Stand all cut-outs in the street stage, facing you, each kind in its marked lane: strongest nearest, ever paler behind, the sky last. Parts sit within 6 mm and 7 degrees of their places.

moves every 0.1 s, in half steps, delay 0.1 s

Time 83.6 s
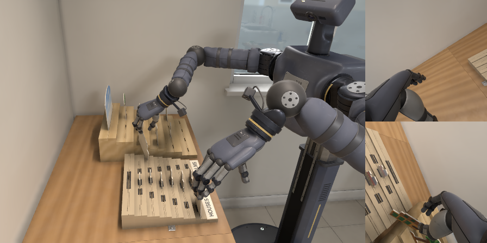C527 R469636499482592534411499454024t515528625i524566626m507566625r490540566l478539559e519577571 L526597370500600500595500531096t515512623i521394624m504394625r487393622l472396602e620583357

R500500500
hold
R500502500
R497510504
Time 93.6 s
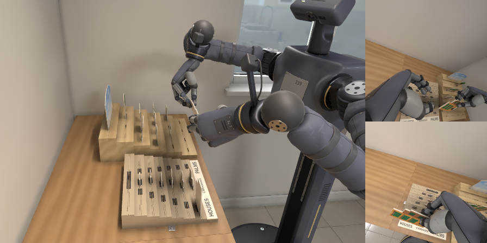C527 R511586453538586467408539497000t515540625i525551626m507555625r490543556l478542551e515560547 L518573402493537593591464521023t515473624i523434625m507434625r490460566l478461560e612591360

L499510525
Rt505521492i496489496 L496520549
L496524558502502499500
L496522558
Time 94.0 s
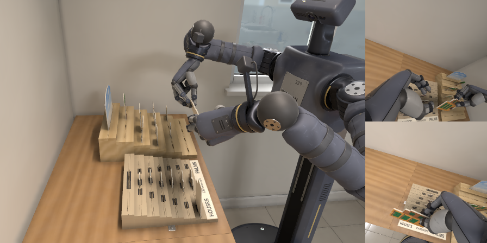C527 R511586453538586467408539497000t515540625i524551626m507555625r490543556l478542551e515560547 L517576408493537593591464521023t515473624i523434625m507434625r490460566l478461560e612592361

L495522556
R502500499 L497522555
L497522555502500499500
L498520553
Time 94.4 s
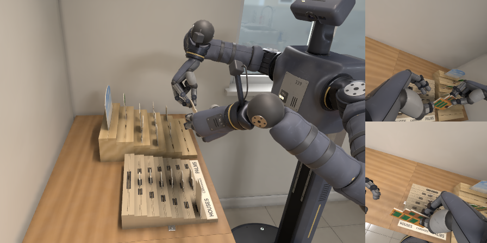C527 R511586453538586467408539497000t515540625i524551626m507555625r490543556l478542551e515560547 L516581420494536593591463520023t515473624i523434625m507434625r490460566l478461560e610595362

L497512533
L498504510
hold
hold
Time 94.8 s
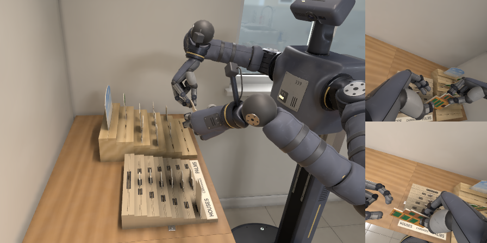C527 R511586453538586467408539497000t515540625i524551626m507555625r490543556l478542551e515560547 L516583426494536593591463520023t515473624i523434625m507434625r490460566l478461560e608597363

hold
L501504511
L499508521
L499510525e494496501
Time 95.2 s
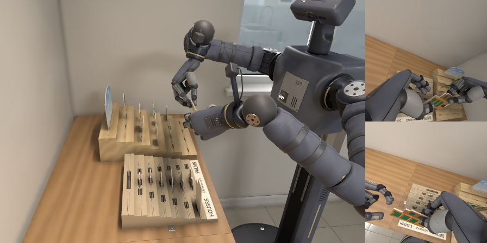C527 R511586453538586467408539497000t515540625i524551626m507555625r490543556l478542551e515560547 L516584428494536593591463520023t515473624i523434625m507434625r490460566l478461560e608598363

L498510523e494496501
L500508522502500499500e491502505
L500508522
L498508523
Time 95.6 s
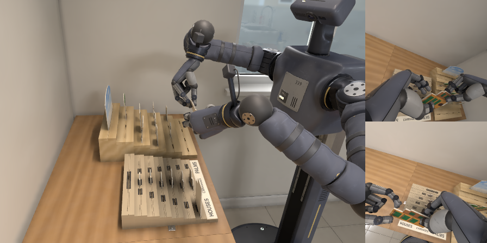C527 R511586453538586467408539497000t515540625i524551626m507555625r490543556l478542551e515560547 L516586432494535593591462520023t515473624i523434625m507434625r490460566l478461560e607598364

L497508521
L500506513
hold
hold
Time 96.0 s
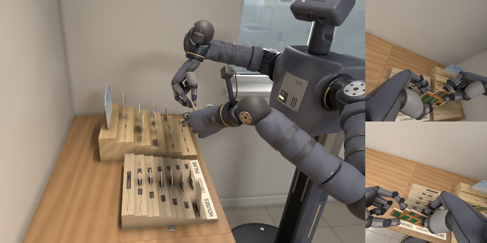C527 R511586453538586467408539497000t515540625i524551626m507555625r490543556l478542551e515560547 L515587436494535594590462520023t515473624i523434625m507434625r490460566l478461560e606599365

Lt500496500i500503500m500504500
Lt500495500i500504500m500505500
Lt500495500i500504500m500505500
Lt500496500i500505500m500505500
Lt500496500i500504500m500505500
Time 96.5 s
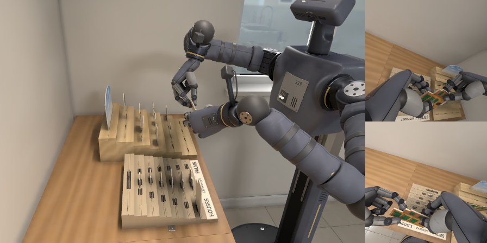C527 R511586453538586467408539497000t515540625i524551626m507555625r490543556l478542551e515560547 L515587436494535594590462520015t515468624i523438625m507439625r490460566l478461560e606599365

Lt500496500i500505500m500505500
Lt500496500i500505500m500505500
Lt500496500i500505500m500505500
Lt500496500i500505500m500505500
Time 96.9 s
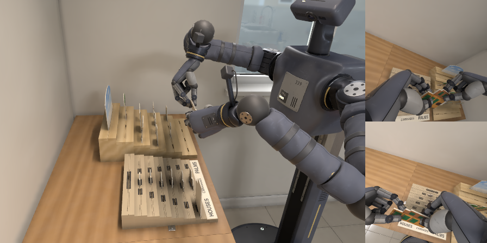C527 R511586453538586467408539497000t515540625i524551626m507555625r490543556l478542551e515560547 L515587436494535594590462520006t515464624i523443625m507444625r490460566l478461560e606599365

Li500505500m499501500
Lt500494498i500502499m499503498r500500499l501500499
Lt501487495i499504497m499506496r500500497l501500497
Lt502483493i498506496m499508495
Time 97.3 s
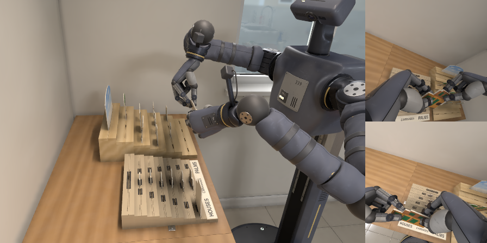C527 R511586453538586467408539497000t515540625i524551626m507555625r490543556l478542551e515560547 L515587436494535593590462520000t515462625i524447626m506447626r490460566l479461560e606599365

Li498507497r500500497l501500497
Li498508497m499509496r500500497l501499497
Lt501485494m500509496r500500497
Lr500500497l500500498
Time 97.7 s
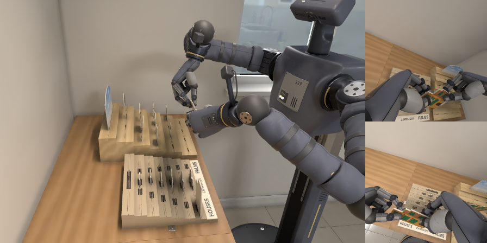C527 R511586453538586467408539497000t515540625i524551626m507554625r490543556l478542551e515560547 L515587436494535593590462520000t515460624i524447625m505447625r490460562l479461556e606599365

Rt504516494i498492497m499494498 Lr500500497l500500498
Rt501505498i499497499m500498499
Rt500499500i500501500m500501500
Rt500498500i500502500m500502499 Lr500499498l500499498
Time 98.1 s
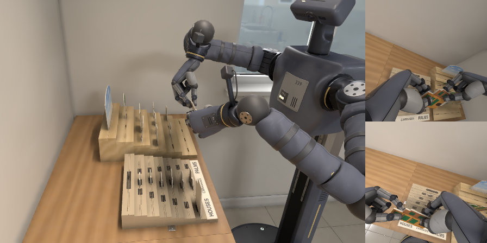C527 R511586453538586467408539497000t515539625i524552626m507555625r490543556l478542551e515560547 L515587436494535593590462520000t515460624i524447625m507448625r490460559l479460553e606599365

Rt500497500i500504501m500503500
Rt500496500i500504500m500504500
Rt500490499i499513499m500511500r500498504l500499501 Lr499499499l500499499
Rt500489500i499514500m500512500l501498505
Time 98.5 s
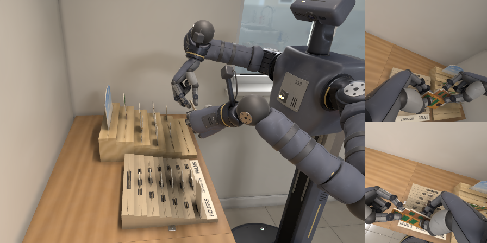C527 R511586453538586467408539497008t515535625i524556627m507559625r490543556l478542551e515560547 L515587436494535593590462520000t515460624i524447625m507448625r490459557l479459551e606599365

Ri500511499m500507500r500498507l500499504
Rt500496500i500504499r500500504l500499503 Lr500498499
Rr500500503l500500502
Rr500500502
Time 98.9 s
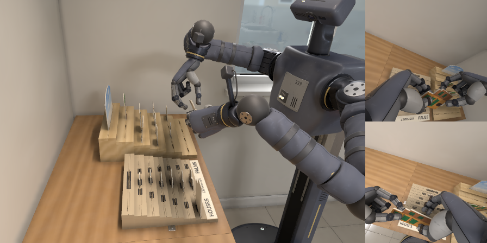C527 R511586453538586467408539497028t515526624i523569625m507568625r490541563l478540556e515560547 L515587436494535593590462520000t515460624i524447625m507448625r490457556l478458550e606599365

R499498503r500500502l500500502
R494484505r500500502
R488468511l500500502
R485462514r500499501l501500501
R484464517498500501500
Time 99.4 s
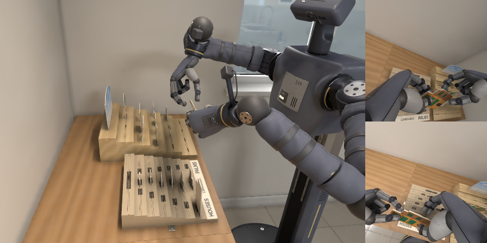C527 R510584454538586467408539497028t515525624i523569625m507568625r490541565l478540558e515558547 L515587436494535593590462520000t515460624i523447625m507448625r490457556l478458550e606599365

R483464515l501499501
R485462514
R485462514
R487466513
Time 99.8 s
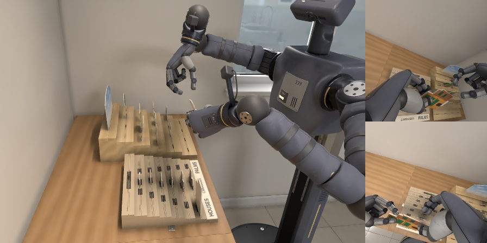C527 R506575457538586466408539497028t515525624i523569625m507568625r490540566l479539560e516555549 L515587436494535593590462520000t515460624i524447625m507448625r490457556l478458550e606599365

R491478509
Re503488501
hold
hold
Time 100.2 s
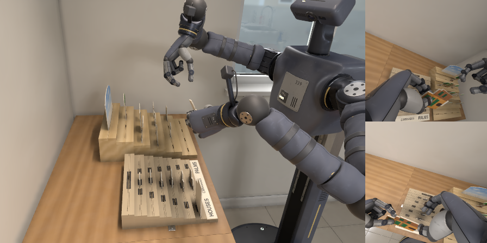C527 R504570460538586467408539497028t515525624i523569625m507568625r490540566l479539560e517553550 L515587436494535593590462520000t515460624i524447625m507448625r490457556l478458550e606599365

R495500534
R489500571
R488500587500500500500
R488500587
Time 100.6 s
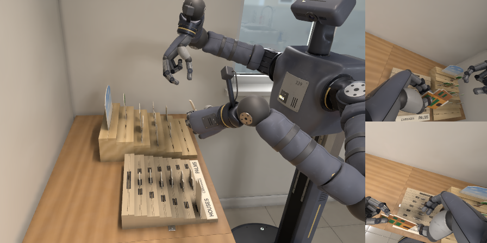C527 R503570466538586467408539497028t515525624i523569625m507568625r490540566l479539560e517554557 L515587436494535594590462520000t515460624i524447625m507448625r490457556l478458550e606599365

R489500584
R489500575
R493500544
R498500514
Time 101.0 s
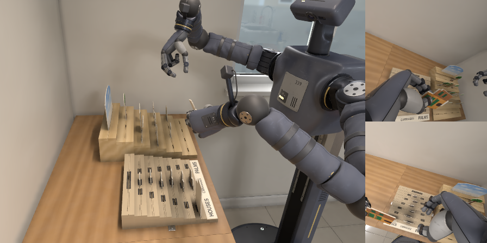C527 R500570485538586466408539497028t515525624i523569625m507568625r490540566l479539560e520557571 L515587436494535593590462520000t515460624i524447625m507448625r490457556l478458550e606599365

L500500500
hold
hold
hold
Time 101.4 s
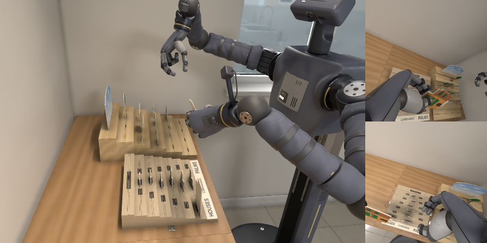C527 R500570487538586467408539497028t515525624i523569625m507568625r490540566l479539560e521558573 L515587436494535593590462520000t515460624i524447625m507448625r490457556l478458550e606599365

R499506543504498504500e514500538
R500514585508496512500
R502516602509494513500
R504516601508494512500
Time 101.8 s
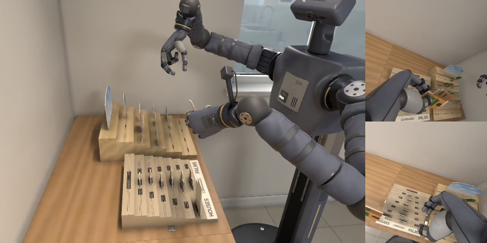C527 R499571492536588469407537497028t515525624i523569625m507568625r490540566l479539560e524558581 L515587436494535594590462520000t515460624i524447625m507448625r490457556l478458550e606599365

R503516599508494512500
R501516596511494512500
R501516596511494512500
R502516597511494512500
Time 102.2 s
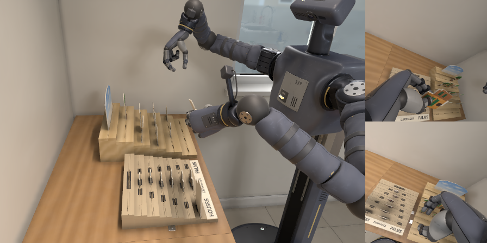C527 R499575518527594477404527495028t515525624i523569625m507568625r490540566l479539560e533563597 L515587436494535594590462520000t515460624i524447625m507448625r490457556l478458550e606599365

R503516599510494511500
R502516597508494512500
R502516597509494513500
R502516597511494512500
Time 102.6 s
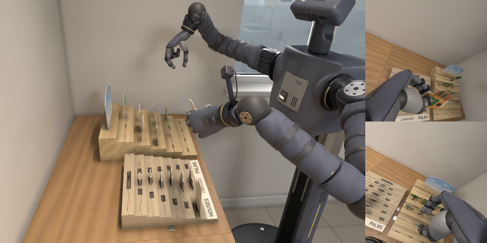C527 R499579539519597484402518492028t515525624i523569625m507568625r490540566l479539560e548567611 L515587436494535593590462520000t515460624i523447625m507448625r490457556l478458550e606599365

R502518597510494511500
R502516597508494512500
R502516597509496513500
R502516597509496513500e586508528
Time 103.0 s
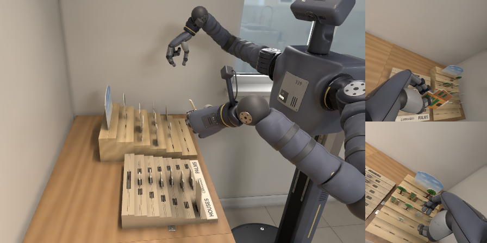C527 R499582558512599491401511489028t515525624i523569625m507568625r490540566l479539560e566569622 L515587436494535594590462520000t515460624i524447625m507448625r490457556l478458550e606599365

R502518597509494513500e581510522
R501516591508494512500e573510517
R501510555506496508500
R500504518
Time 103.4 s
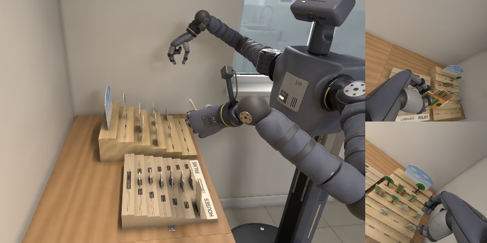C527 R499586582501600499401501485028t515525624i523569625m507568625r490540566l479539560e584571627 L515587436494535594590462520000t515460624i524447625m507448625r490457556l478458550e606599365

hold
hold
hold
L499502507485504501500
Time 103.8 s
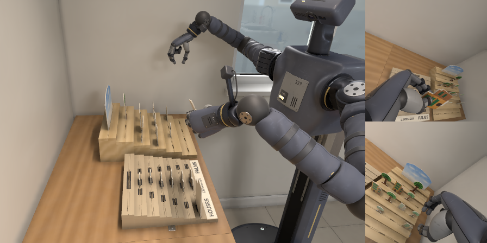C527 R499587585500600500401500484028t515525624i523569625m507568625r490540566l479539560e586571627 L515587436494535594590462520000t515460624i524447625m507448625r490457556l478458550e606599365

L496504513470508502500
L493504517464508505500
L493506517464508505500
R500500500 L495506516463508503500
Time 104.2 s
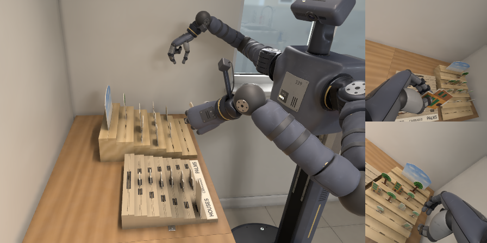C527 R499587585500600500401500484028t515525624i523569625m507568625r490540566l479539560e586571627 L515589438497551586592467522000t515460624i524447625m507448625r490457556l478458550e600595366

L496506515463508503500
L495506516466508504500
L496506518466508504500
L496506518464508505500
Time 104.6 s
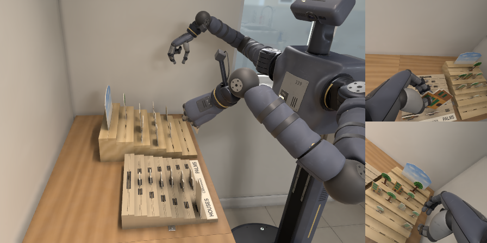C527 R499587585500600500401500484028t515525624i523569625m507568625r490540566l479539560e586571627 L514591441501572569594476524000t515460624i524447625m507448625r490457556l478458550e592590368

L496506518464508505500
L496508518464508505500
L496508518464508505500
L497508520465508502500
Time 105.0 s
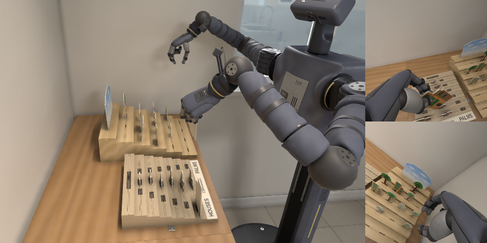C527 R499587585500600500401500484028t515525624i523569625m507568625r490540566l479539560e586571627 L513593444502588547596485523000t515460624i524447625m507448625r490457556l478458550e584584372

L497508520465508502500
L496508518464508505500
L496510518464508505500
L497510520466508504500
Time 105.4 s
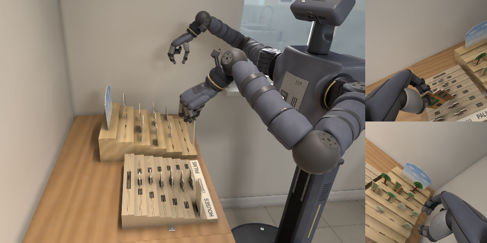C527 R499587585500600500401500484028t515525624i523569625m507568625r490540566l479539560e586571627 L511596447502597522598494520000t515460624i524447625m507448625r490457556l478458550e576578378

L497510517468508503500
L498506510479504502500
hold
hold
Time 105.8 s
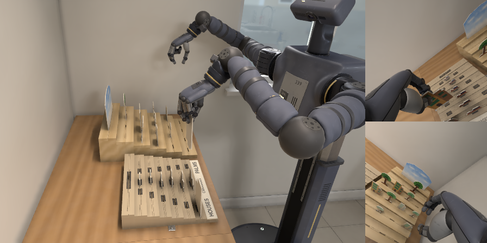C527 R499587585500600500401500484028t515525624i523569625m507568625r490540566l479539560e586571627 L511598450500600500599500516000t515460624i524447625m507448625r490457556l478458550e570574384

hold
hold
L501482502
L500462500e500472500
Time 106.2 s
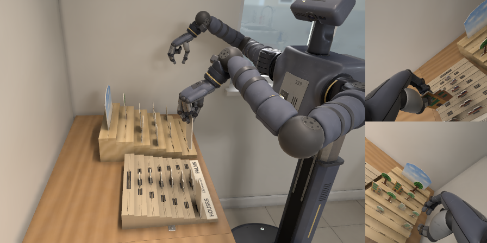C527 R499587585500600500401500484028t515525624i523569625m507568625r490540566l479539560e586571627 L511598450500600500599500516000t515460624i524447625m507448625r490457556l478458550e569574384

L502458490500502500500e504472496
L504468478
L507496465501502502500
L507530456499502503500
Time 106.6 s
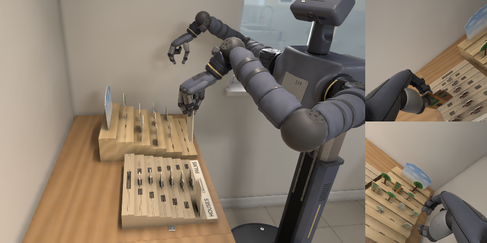C527 R499587585500600500401500484028t515525624i523569625m507568625r490540566l479539560e586572627 L511590448500600500599500515000t515460624i524447625m507448625r490457556l478458550e570569383

L508564458
L508588462500502500500
L506600472501502502500
L504602482499502503500e534550478
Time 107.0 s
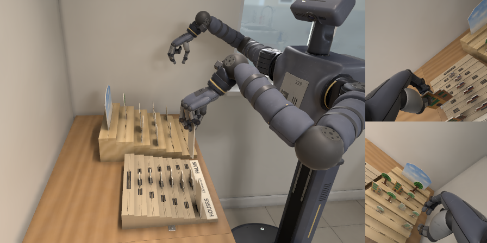C527 R499587585500600500401500484028t515525624i523569625m507568625r490540566l479539560e586572627 L513602439499600500599501514000t515460624i524447625m507448625r490457556l478458550e578578376

L504602489e529546486
L501602493501502502500e525548492
L502598495501502502500
L501590497499502503500
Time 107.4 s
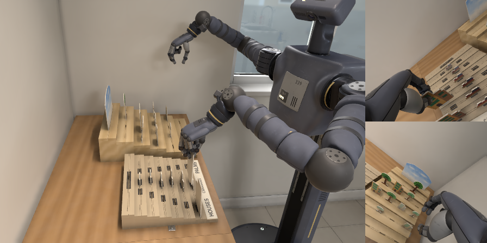C527 R499587585500600500401500484028t515525624i523569625m507568625r490540566l479539560e586571627 L513622436498600499599502513000t515460624i524447625m507448625r490457556l478458550e585589373

L500574500
L502558499
L500544500
L500534500
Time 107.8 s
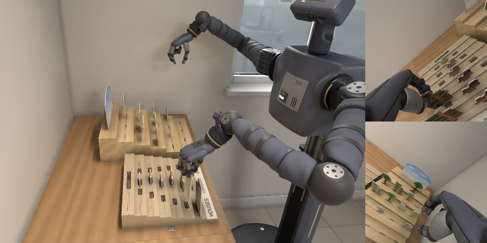C527 R499587585500600500401500484028t515525624i523569625m507568625r490540566l479539560e586572627 L513642436497600499599504511000t515460624i524447625m507448625r490457556l478458550e588597373

L500518500
hold
hold
hold
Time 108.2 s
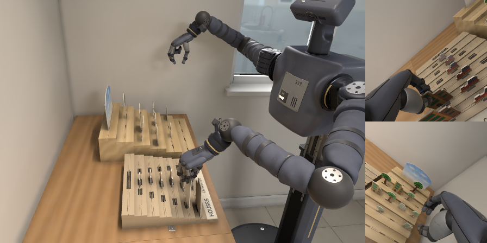C527 R499587585500600500401500484028t515525624i523569625m507568625r490540566l479539560e586572627 L513646435496600499599504511000t515460624i524447625m507448625r490457556l478458550e588599373

L502502499
L500506500498502501500
L501508502
L501508502
L500510500
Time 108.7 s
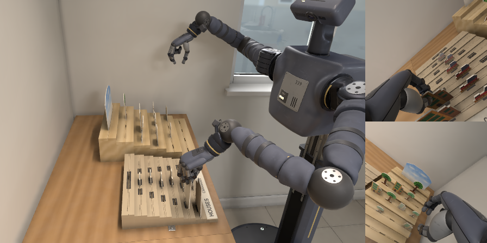C527 R499587585500600500401500484028t515525624i523569625m507568625r490540566l479539560e586572627 L513647436496600498599504510000t515460624i524447625m507448625r490457556l478458550e589600374

L500510500
L500510500
L500510500e500498500
L500510500
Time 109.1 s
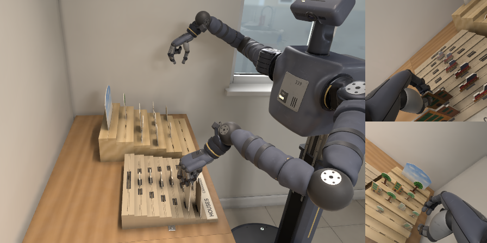C527 R499587585500600500401500484028t515525624i523569625m507568625r490540566l479539560e586572627 L513650436496600498599504511000t515460624i524447625m507448625r490457556l478458550e589601374

L500508500
L502506499
hold
hold
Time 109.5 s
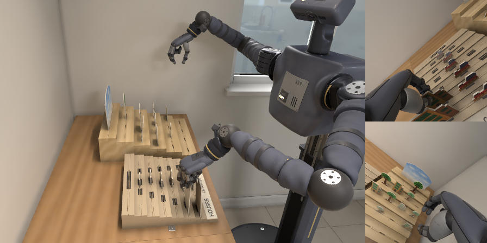C527 R499587585500600500401500484028t515525624i523569625m507568625r490540566l479539560e586571627 L513651436496600498599504511000t515460624i524447625m507448625r490457556l478458550e589601374

hold
L500502500t501492497i499504499m499504498
Lt500499500i500501500m500501500
L500498500t500501500i500499500m500498500
L500494500t500502500i500497500m500497500
L500478500t500503500i500496500m500496500
L502458499t500508500i500492500m500490500r500501502l500501501
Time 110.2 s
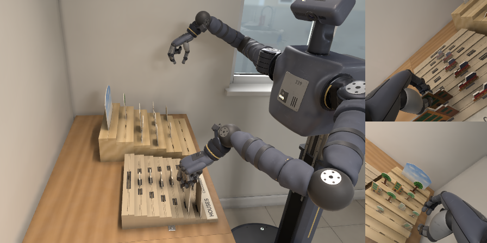C527 R499587585500600500401500484028t515525624i523569625m507568625r490540566l479539560e586571627 L513651435496600498599504510002t515463624i524445625m507446625r490457556l478458550e589601374

L504442491t500507500i500492500r500504503l500501503
L505432479500498500500r500501505l501502506
L511424461501498497500r500501504e518454473
L519422439501498497500r500500506l500500502e536448464
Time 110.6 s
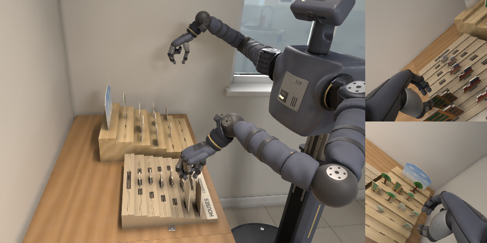C527 R499587585500600500401500484028t515525624i523569625m507568625r490540566l479539560e586571627 L514639433496600498599504511018t515470624i524437625m507436625r490460559l478460554e589596372

L522422428l500500502e550452461
L524426423501498497500r500500504e557456462
L525430420e560460468
L525432420l500500502e563462470
